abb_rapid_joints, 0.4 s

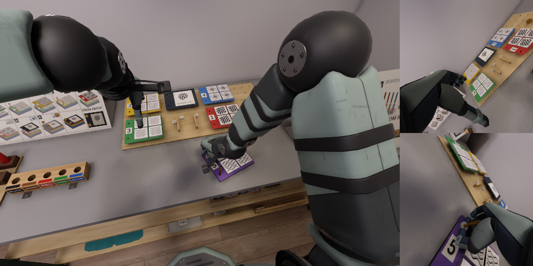R joints 135 -2 10 125 -1 26 -11, 464 -120 807, -1 0 -100, 96 29 -1, 6, tips 14 25 91, 16 50 91, 6 37 57, -8 32 50. L joints 158 13 53 109 53 -19 3, 475 61 1069, 0 0 -100, -100 0 0, 81, tips 13 10 103, 18 -89 104, 3 -89 105, -11 -90 102. Torso joints 645. Base. Camera 128 -16 1373, 62 -13 -77, -21 -98 0
T_ROB_R: MoveAbsJ [135.3,-1.7,9.6,125.3,-1.0,25.7,-11.1], vmax, fine, tool0;
T_ROB_R: g_MoveTo 5.9;
T_ROB_R: Set_thumb [14.2,25.1,90.5];
T_ROB_R: Set_index [15.5,50.4,91.4];
T_ROB_R: Set_middle [5.6,36.8,56.5];
T_ROB_R: Set_ring [-8.4,31.7,49.6];
T_ROB_L: MoveAbsJ [157.9,12.8,53.2,109.5,53.2,-19.3,3.1], vmax, fine, tool0;
T_ROB_L: g_MoveTo 80.6;
T_ROB_L: Set_thumb [12.6,10.3,103.3];
T_ROB_L: Set_index [17.8,-89.0,104.3];
T_ROB_L: Set_middle [3.4,-89.5,105.3];
T_ROB_L: Set_ring [-10.6,-90.1,102.1];
Set_torso [645.5];
Set_base [0.0,0.0,0.0];

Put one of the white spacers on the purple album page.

T_ROB_R: MoveAbsJ [135.3,-1.7,9.6,125.2,-1.0,25.7,-11.1], vmax, fine, tool0;
T_ROB_R: g_MoveTo 7.9;
T_ROB_R: Set_thumb [14.2,24.1,90.5];
T_ROB_R: Set_index [15.5,51.4,91.4];
T_ROB_R: Set_middle [5.6,36.8,56.4];
T_ROB_R: Set_ring [-8.4,32.2,50.3];
T_ROB_L: MoveAbsJ [157.9,12.7,53.1,109.4,53.2,-19.3,3.1], vmax, fine, tool0;
